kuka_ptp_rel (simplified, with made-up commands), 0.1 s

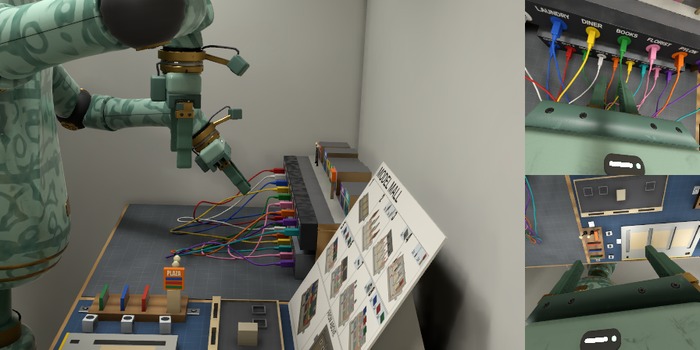R joints 114 49 -98 133 -108 104 -131, 324 -177 299, 0 0 -100, 0 -100 0, 110. L joints 26 52 -36 117 53 -77 60, 501 277 129, 64 -10 -76, -16 -99 0, 22. Torso joints 415. Base. Camera 222 -1349 539, 19 96 -23, 98 -18 3

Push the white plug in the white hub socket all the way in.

R: PTP_REL {A1 0.00, A2 0.07, A3 -0.02, A4 -0.01, A5 -0.01, A6 -0.01, A7 -0.08}
L: PTP_REL {A1 0.63, A2 -2.12, A3 -0.79, A4 -4.49, A5 -1.63, A6 2.92, A7 -3.06}
